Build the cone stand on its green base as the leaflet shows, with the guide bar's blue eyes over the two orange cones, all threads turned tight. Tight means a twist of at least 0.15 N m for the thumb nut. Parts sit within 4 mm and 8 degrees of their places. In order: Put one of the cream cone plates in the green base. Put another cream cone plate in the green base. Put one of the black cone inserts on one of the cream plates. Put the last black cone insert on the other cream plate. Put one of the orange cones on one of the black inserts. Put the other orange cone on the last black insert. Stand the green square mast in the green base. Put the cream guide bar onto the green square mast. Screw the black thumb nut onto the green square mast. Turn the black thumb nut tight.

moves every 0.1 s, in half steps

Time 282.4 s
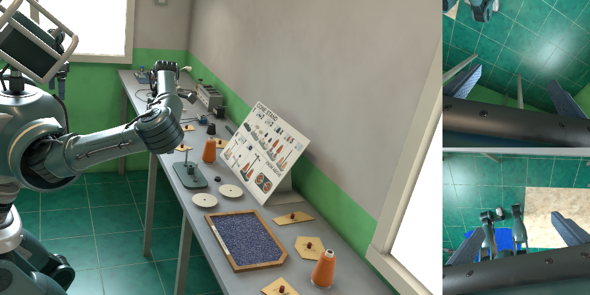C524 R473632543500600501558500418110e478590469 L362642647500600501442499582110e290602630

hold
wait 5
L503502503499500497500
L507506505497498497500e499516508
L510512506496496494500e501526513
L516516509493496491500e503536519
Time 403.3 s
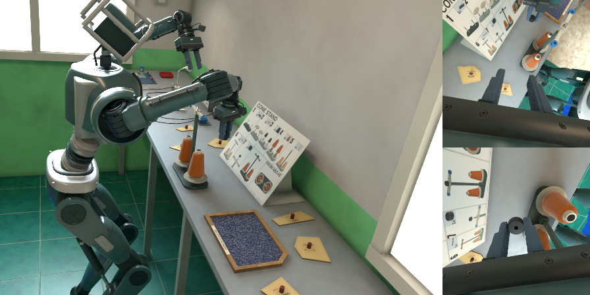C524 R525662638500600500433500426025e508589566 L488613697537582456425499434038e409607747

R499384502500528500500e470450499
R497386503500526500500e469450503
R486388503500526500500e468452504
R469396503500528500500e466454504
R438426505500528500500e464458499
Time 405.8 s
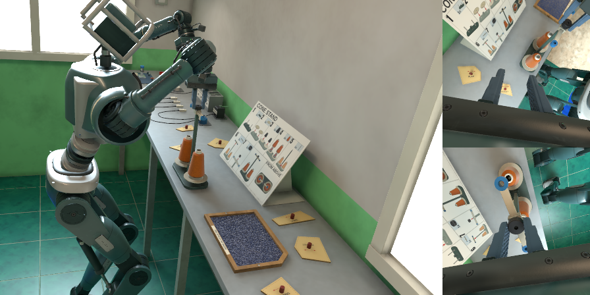C524 R496635638500600501401501483025e493569564 L488613697537582456425499434038e409607747

R501504498500614500500
R503504499500616500500
R502504501500616500500e472478510
R502504501500616500500e484488507
R500504500500616500500e497498503
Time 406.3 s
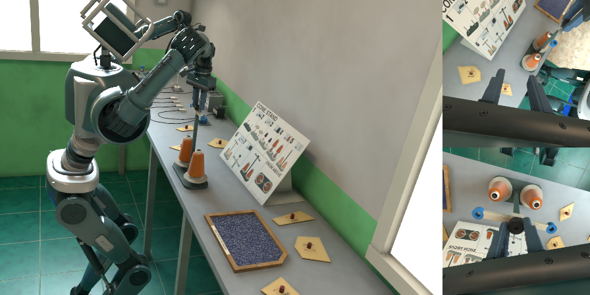C524 R496635638501600501434500575025e485563566 L488613697537582456425499434038e409607747

R500504500499616502500e499500502
R500504500499616502500e502502501
R500504500500616500500e500502500 L500500500
R500504500500616500500e502502501
R500504500500616500500e500500500
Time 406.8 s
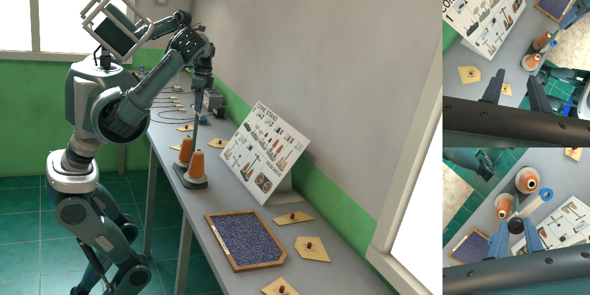C524 R496635638501600501519499598025e485563566 L488613697537582456425499434038e409607747

R500504500500616500500e503500499
R500504500500614500500e495496502
R502504501502616501500
R502504501502610501500
R502504501500572500500
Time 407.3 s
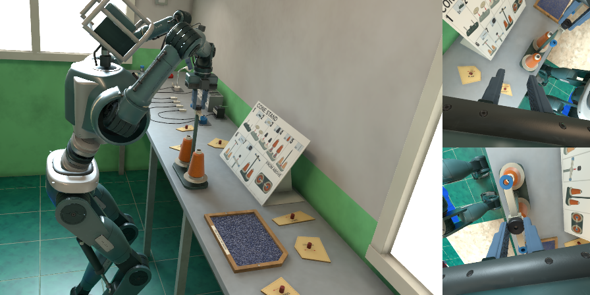C524 R496635638500600501596500529025e481560568 L488613696537582456425499434038e409607747

hold
R502504501500506500500
hold
R500504500500500500510
hold
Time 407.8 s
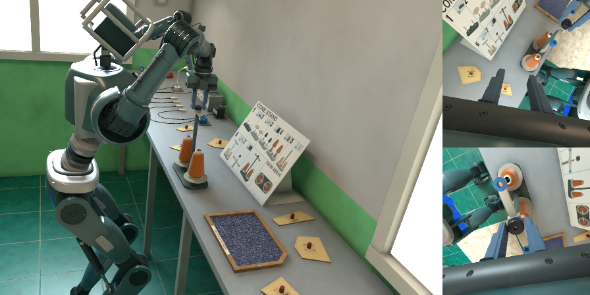C524 R496635638500600501597500524033e480559569 L488613697537582456425499434038e409607747

hold
hold
R500498500501492498500
R500498500500456500500
R500500500500416500500
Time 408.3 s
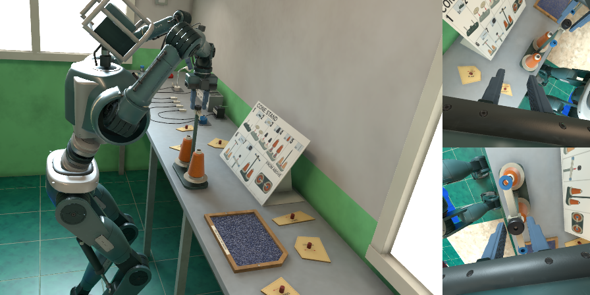C524 R496635638500600500590500543035e481560568 L488613697537582456425499434038e409607747

R500502500500394500500
R500502500500390500500
R499500502500388500500e539530490
R500500500500388500500
R498500499500388500500
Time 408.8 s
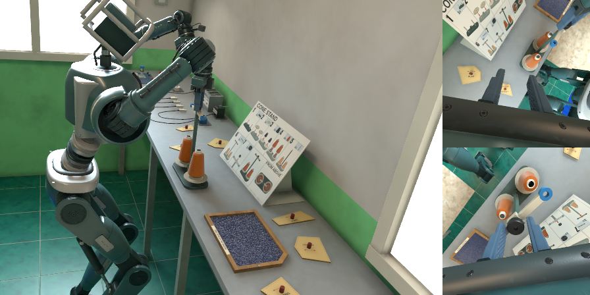C524 R496635638500600500513500599035e492568565 L488613697537582456425499434038e409607747

R498500499500388500500
R499500502500388500500e530532495
R499500502500388500500
R499500502502388501500
R500500500502390501500e525532497
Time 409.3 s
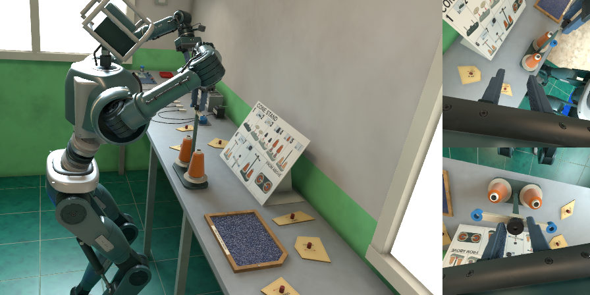C524 R496635639500600501424499565035e500578564 L488613697537582456425499434038e409607747

R500502500500388500500
R500500500500386500500
R500500500500390500500e519528501
R500500500500390500500
R498500499501388498500
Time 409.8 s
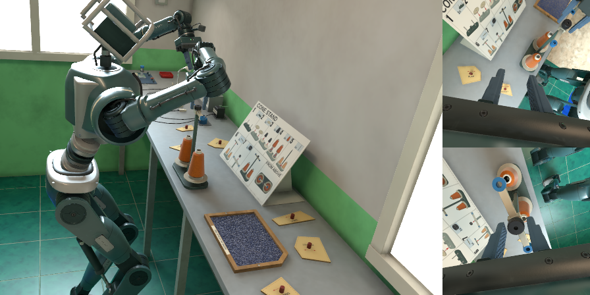C524 R496635638500600500402500480035e506585564 L488613696537582456425499434038e409607747

R499500502502388501500
R500502500500388500500e516526504
R500502500500390500500
R497500501500388500500
R500500500500386500500
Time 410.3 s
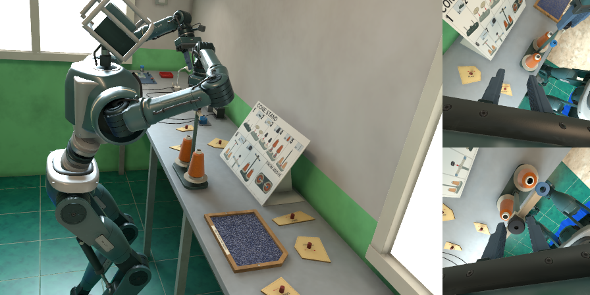C524 R496635638500600501464501407035e510593566 L488613697537582456425499434038e409607747

R500500500500388500500e510524506
R500500500501388498500
R500500500501388498500
R500500500500388500500e501506503
R500500500500388500500e498498499
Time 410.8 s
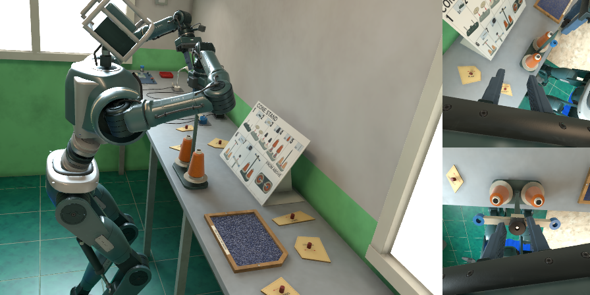C524 R496635638500600501567500426035e512599567 L488613697537582456425499434038e409607747

R500498500500396500500
R500500500500434500500
R500502500500474500500
hold
R500500500
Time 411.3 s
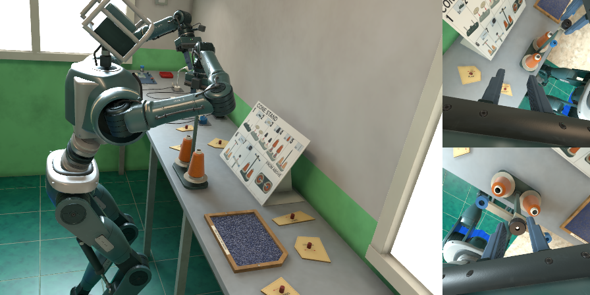C524 R496635638500600501591500458035e513600568 L488613697537582456425499434038e409607747

R500500500500502500465
hold
R500500500500500500500
hold
hold
hold
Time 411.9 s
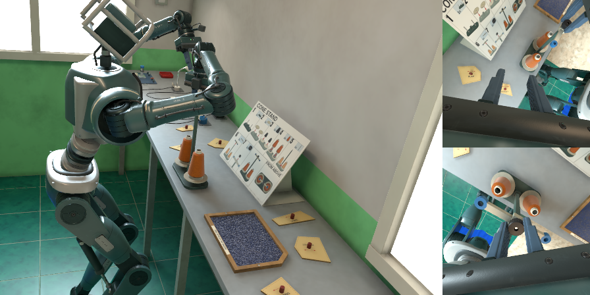C524 R496635638500600501591500458024e513600568 L488613697537582456425499434038e409607747

R500500500500546500500
R500500500500592500500e490474492
R500500500500614500500
R500500500500614500500
R500500500499614502500
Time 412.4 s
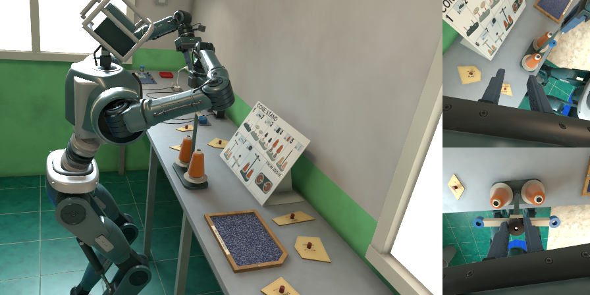C524 R496635638501600501540501408024e511595566 L488613696537582456425499434038e409607747

R500500500499614502500e486470492
R500500500499614502500
R500500500499614502500
R500500500499614502500e485470494
R500500500499616502500
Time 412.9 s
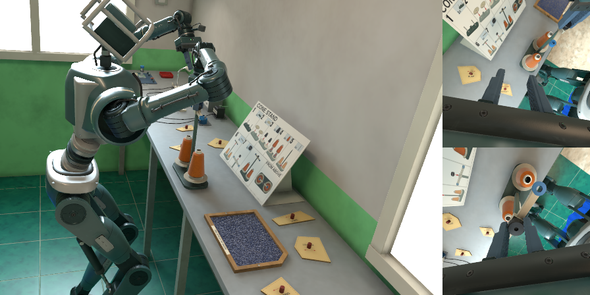C524 R497635638501600501443501418024e507588564 L488613697537582456425499434038e409607747

R498500499499616502500
R498500499499616502500e478468496
R498500499499614502500
R500500500499614502500
R500500500499614502500
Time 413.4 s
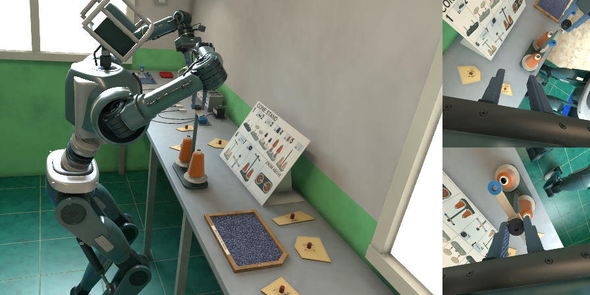C524 R496635638501600501400501506024e502580564 L488613697537582456425499434038e409607747

R500500500499616502500e472466500
R500500500499614502500
R500498500499614502500
R500498500500614500500
R500498500500614500500e464462505
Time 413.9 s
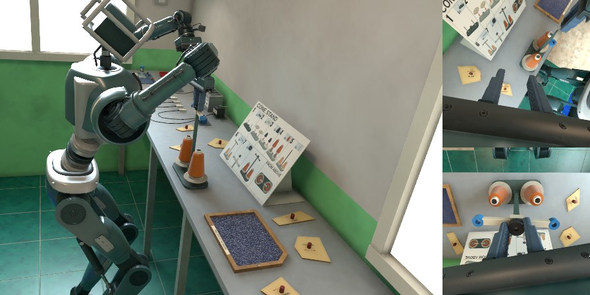C524 R496635638500600500453500588024e494571564 L488613697537582456425499434038e409607747

R500498500500616500500
R501498498500616500500
R501498498500614500500
R500498500500614500500e474480505
R500498500500614500500e490492503
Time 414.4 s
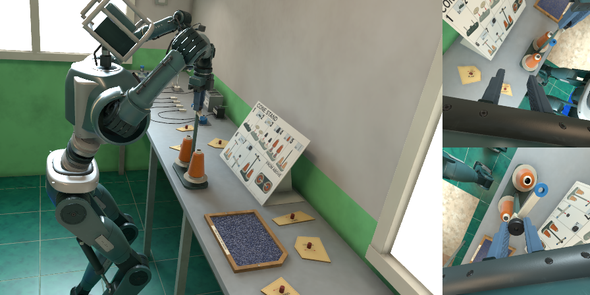C524 R496635638500600500551500586024e485563566 L488613697537582456425499434038e409607747

R502498501500608500500
R502498501500570500500
R500498500501526498500
hold
hold
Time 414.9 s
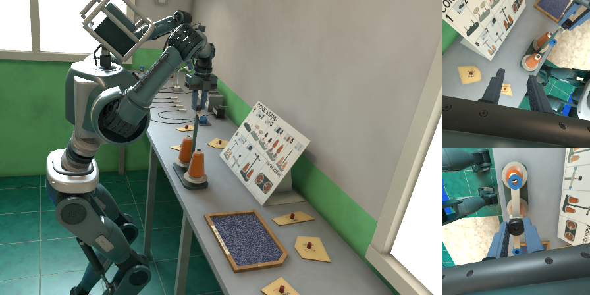C524 R496635638500600500587500549024e483561567 L488613697537582456425499434038e409607747

hold
R500500500500500500500
R500500500500500500510
hold
hold
R500500500
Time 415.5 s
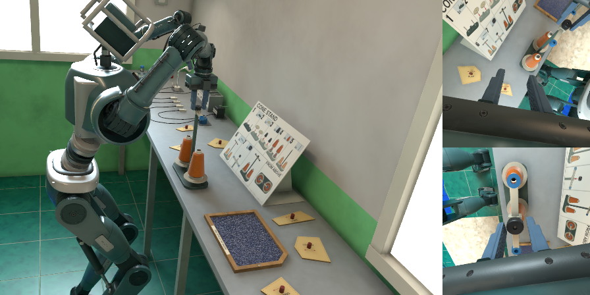C524 R496635638500600500587500550034e483561567 L488613697537582456425499434038e409607747

R500500500500476500500
R499500502500432500500
R499500502500398500500
R500500500502386501500
R500500500500384500500
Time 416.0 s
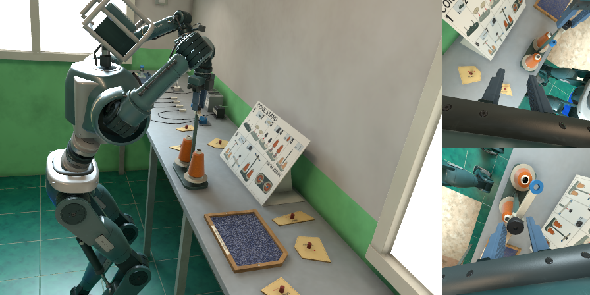C524 R496635639500600501542499591034e490567565 L488613697537582456425499434038e409607747

R498500499500384500500
R499500502500384500500
R500502500500384500500
R500502500500384500500e527532498
R498500499502384501500
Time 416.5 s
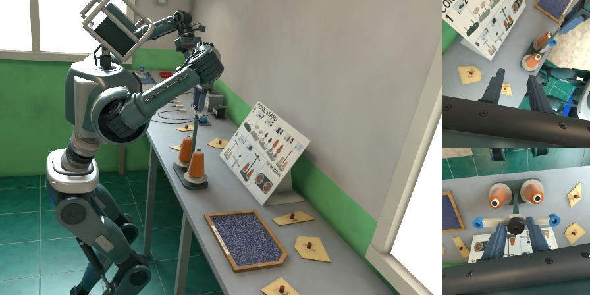C524 R497635638500600500443500582034e499577564 L488613697537582456425499434038e409607747

R497500501502384501500
R500500500500384500500e523530501
R500500500501384498500
R500500500500384500500
R500500500500386500500
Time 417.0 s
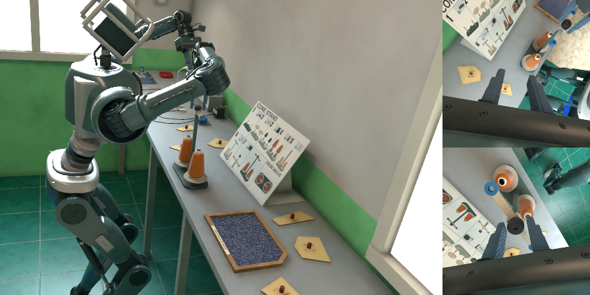C524 R496635638500600501400500503034e506585564 L488613697537582456425499434038e409607747

R499500502500386500500e516528504
R499500502500384500500
R498500499500384500500
R500500500500384500500e514528508
R500500500500384500500
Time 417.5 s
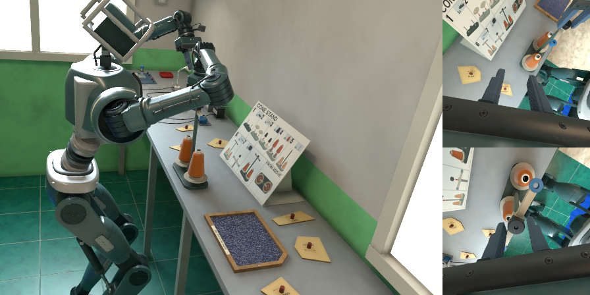C524 R496635638500600501455501411034e510593566 L488613697537582456425499434038e409607747

R499500502500382500500
R499500502502384501500e510526506
R500500500500384500500
R501500498501386498500e502506501
R500502500500386500500e500500500
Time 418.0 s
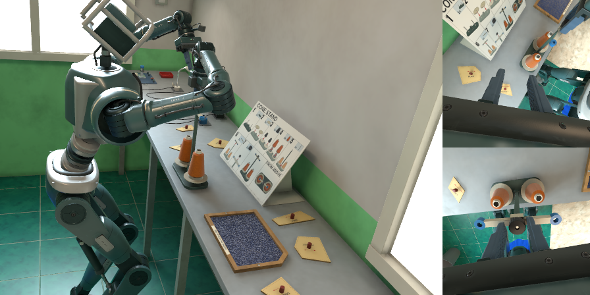C524 R496635638500600500545500411034e512599567 L488613696537582456425499434038e409607747

R500500500500384500500
R500500500500408500500
R500500500500452500500
hold
hold
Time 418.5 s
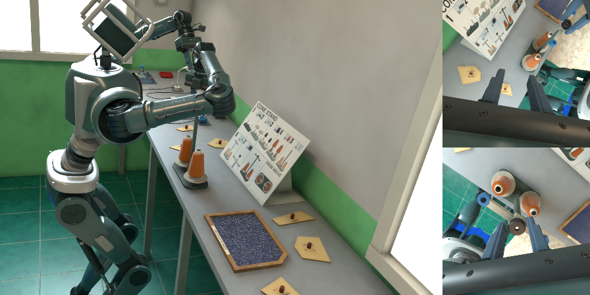C524 R496635638500600500593500463034e513601568 L488613697537582456425499434038e409607747

R500500500500502500466
hold
hold
hold
hold
hold
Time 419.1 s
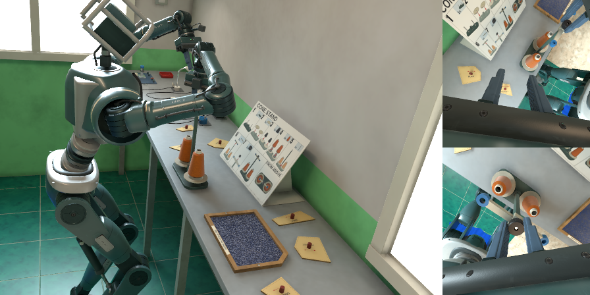C524 R496635638500600500593500463025e513601568 L488613697537582456425499434038e409607747

R500500500500546500500
R500500500500592500500e490474492
R500500500500614500500
R500500500500614500500
R500500500500616500500
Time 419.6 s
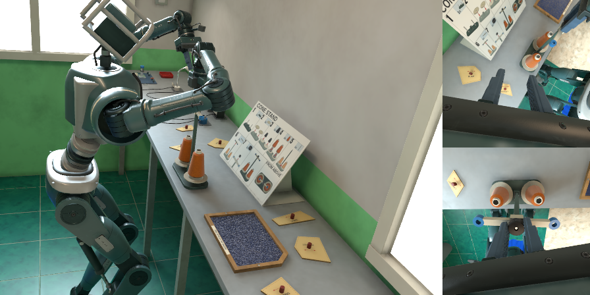C524 R496635638501600501545500411025e511596566 L488613697537582456425499434038e409607747

R500500500499614502500e487470495
R500500500499616502500
R500500500499616502500
R500500500500616500500e483470493
R500500500500614500500
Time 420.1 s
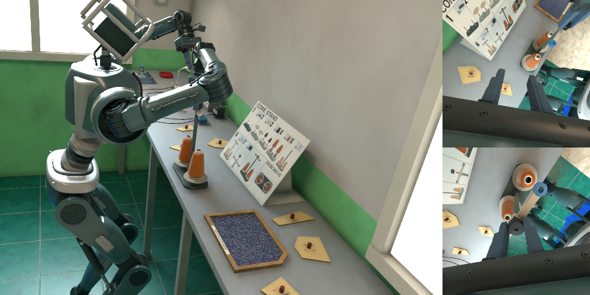C524 R496635639500600501455501411025e507588565 L488613696537582456425499434038e409607747

R500500500499614502500
R500500500499616502500e480466496
R501500498499616502500
R499500497500618500500
R498500499499616502500
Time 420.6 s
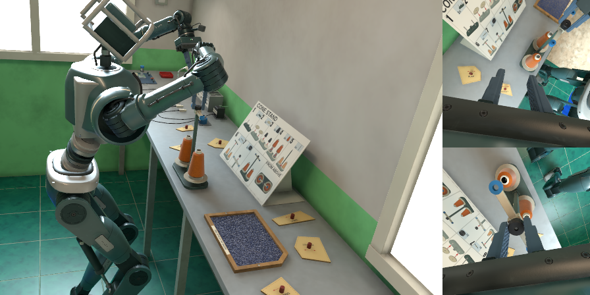C524 R496635638501600501400501503025e502580563 L488613697537582456425499434038e409607747

R500500500499616502500e473466502
R500500500499616502500
R500500500499616502500
R500500500499616502500e466464504
R500500500500616500500
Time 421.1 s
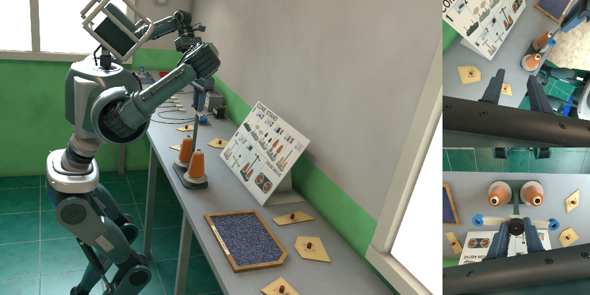C524 R496635638500600501452499588025e495571564 L488613696537582456425499434038e409607747

R500500500500614500500
R500500500500616500500
R503498499500616500500
R503498499500616500500
R500498500500616500500e483488506
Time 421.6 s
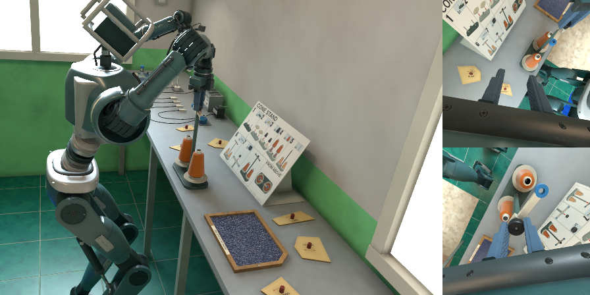C524 R496635638500600501550499586025e485563566 L488613697537582456425499434038e409607747

R500498500500608500500e492496503
R500498500500568500500
R500498500500528500500
hold
hold
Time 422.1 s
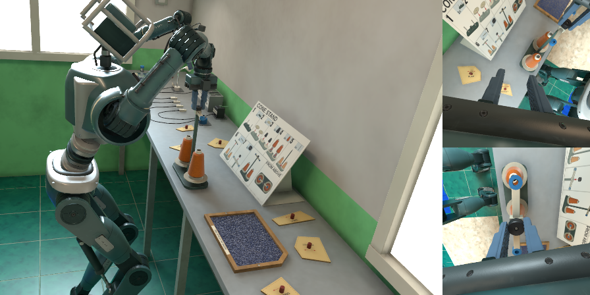C524 R496635638500600501587499550025e484562567 L488613697537582456425499434038e409607747

R500500500500500500510
hold
R500500500
hold
R500500500500492500500
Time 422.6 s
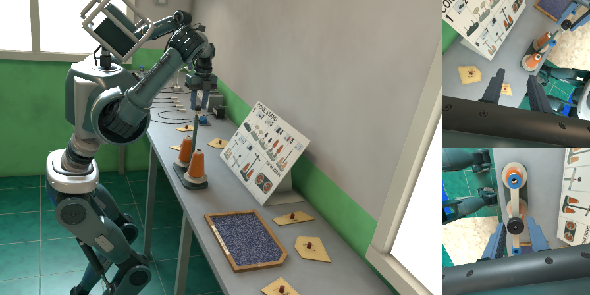C524 R496635638500600501587499550035e484562567 L488613697537582456425499434038e409607747

R500500500500454500500
R500500500500412500500
R500500500500390500500
R500500500500384500500
R500500500500384500500
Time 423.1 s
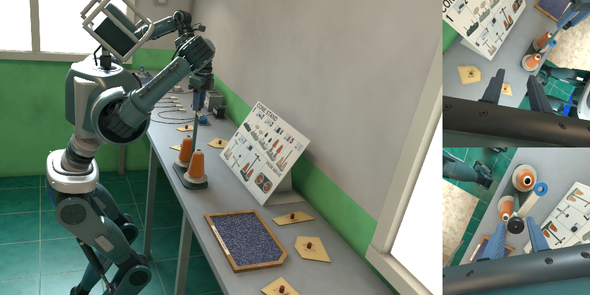C524 R496635638500600501532499595035e492569564 L488613697537582456425499434038e409607747

R499500502500384500500
R500500500500386500500e529530497
R498502499500384500500
R497500501500384500500
R499500502500384500500
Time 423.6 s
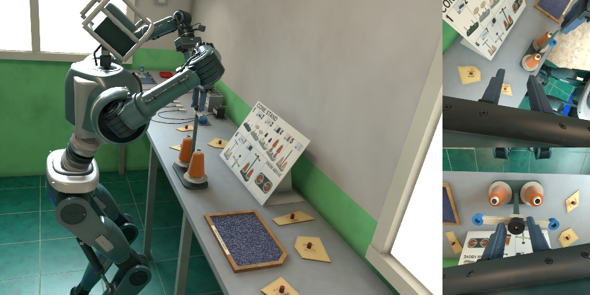C524 R496635638500600500435500576035e500578564 L488613696537582456425499434038e409607747

R500500500500384500500e523530501
R500502500502382501500
R498500499502384501500
R500500500500384500500e518530503
R500500500500384500500
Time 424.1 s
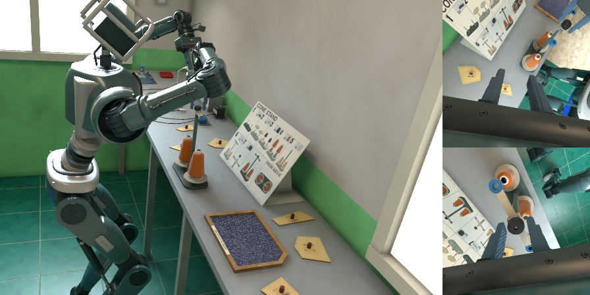C524 R496635638500600501402500482035e506586564 L488613697537582456425499434038e409607747

R499500502500384500500
R499500502500384500500
R500500500501384498500e512524507
R500500500500384500500
R498500499500384500500
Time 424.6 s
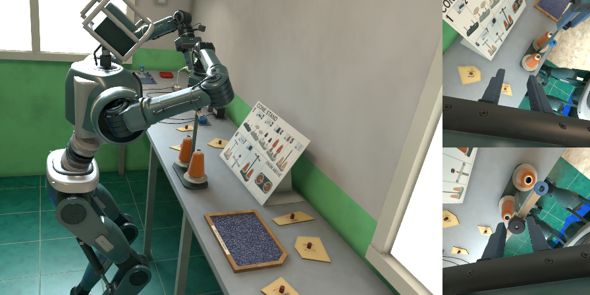C524 R496635638500600501466501406035e510594566 L488613696537582456425499434038e409607747

R499500502500384500500
R500500500500384500500e509524506
R500500500500382500500e502506501
R500500500500384500500e501500498
R500500500501384498500
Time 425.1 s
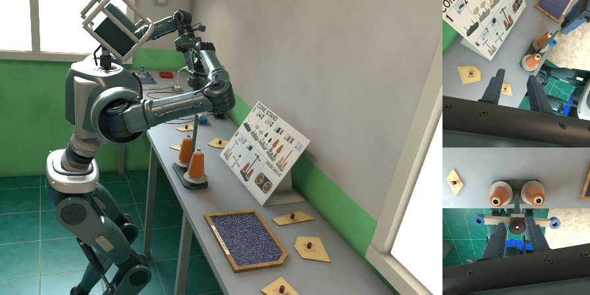C524 R496635638500600500563500423035e512598567 L488613697537582456425499434038e409607747

R500500500500392500500
R500500500500430500500
R500500500500472500500
hold
hold
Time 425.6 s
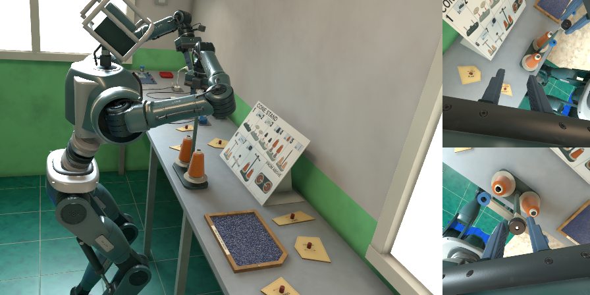C524 R496635638500600501594500465035e513602568 L488613697537582456425499434038e409607747

R500500500500500500465
hold
hold
hold
hold
hold
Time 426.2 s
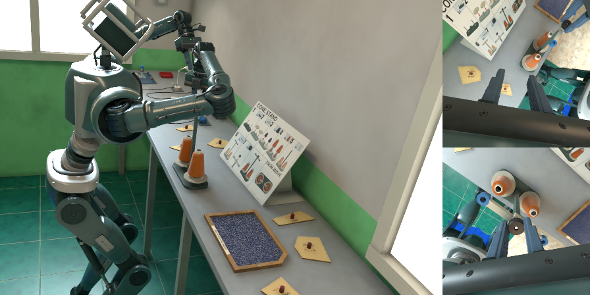C524 R496635638500600501594500465025e513602568 L488613697537582456425499434038e409607747

R500500500500546500500e486460488
R500500500500594500500
R500500500500616500500e482456486
R500500500499614502500
R502500501499616502500
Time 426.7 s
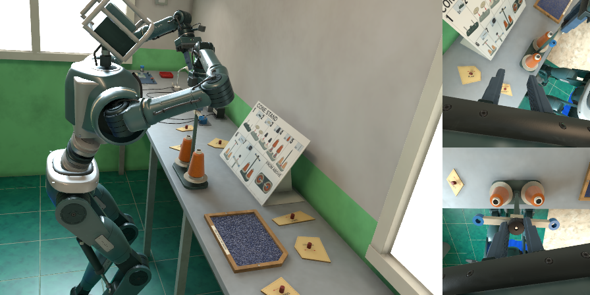C524 R496635638501600501556500417025e510593566 L488613696537582456425499434038e409607747

R500500500499616502500e484470491
R500500500500616500500
R500500500500616500500
R500500500500616500500
R500500500500616500500
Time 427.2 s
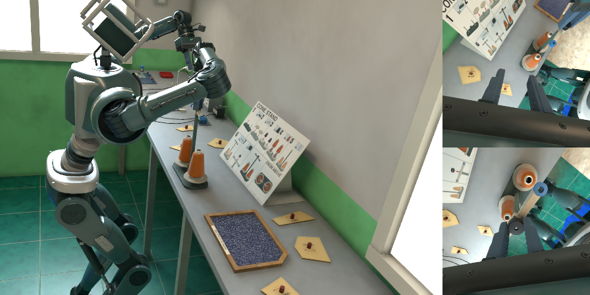C524 R496635639500600501447501415025e506586564 L488613697537582456425499434038e409607747

R500500500499616502500
R500500500499616502500
R501500498499618502500
R499500497499618502500e475464499
R498500499499616502500
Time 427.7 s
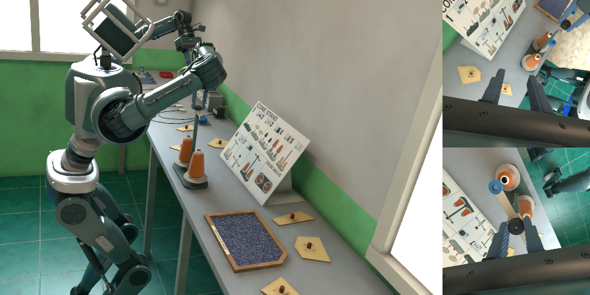C524 R497635638500600501400500503025e501578563 L488613696537582456425499434038e409607747

R500500500499614502500
R500500500499616502500
R500500500499618502500e465464506
R500500500499618502500
R500500500500616500500
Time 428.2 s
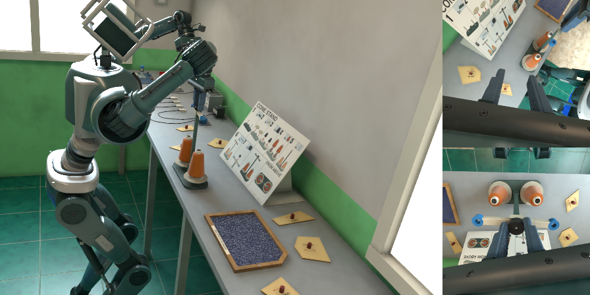C524 R496635638500600501452499588025e493569564 L488613697537582456425499434038e409607747

R500500500500616500500
R500500500500616500500e456464513
R502500501500614500500e466474510
R502500501500616500500e488490504
R503500499500616500500e497500501
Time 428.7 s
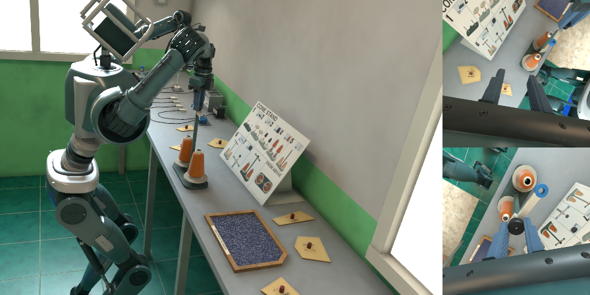C524 R496635639500600501551499586025e485563567 L488613697537582456425499434038e409607747

R501500498500608500500
R500498500500570500500
R500498500498528499500
hold
R501498498500500500500
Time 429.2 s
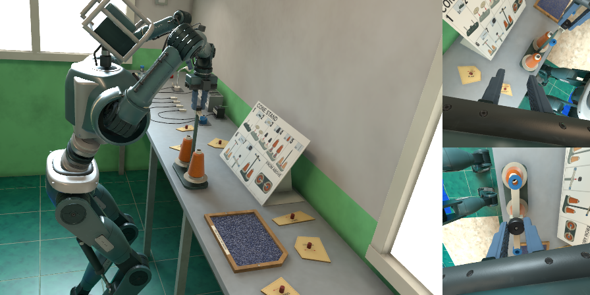C524 R496635639500600501587500550025e482561567 L488613697537582456425499434038e409607747

R500500500500500500510
R500500500500500500509
hold
R500500500
R500500500500492500500
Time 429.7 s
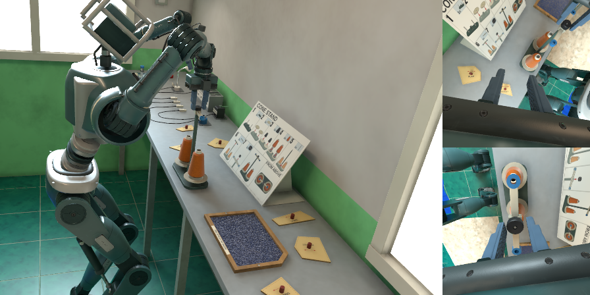C524 R496635638500600501587500550034e482561567 L488613697537582456425499434038e409607747

R500500500500454500500
R500500500500412500500
R498500499500390500500
R497500501500386500500
R497500501500384500500
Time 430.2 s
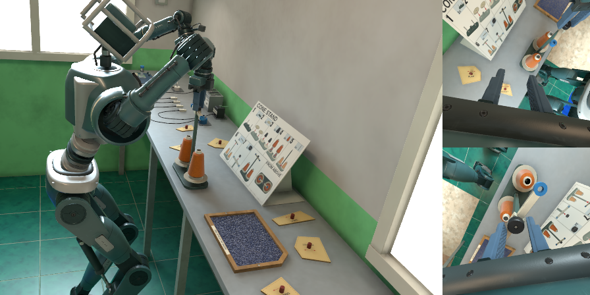C524 R496635638500600501532500595034e491568565 L488613696537582456425499434038e409607747

R500500500500384500500
R500500500501384498500e533532494
R500502500502384501500
R499502502500386500500
R500500500500386500500e525532501
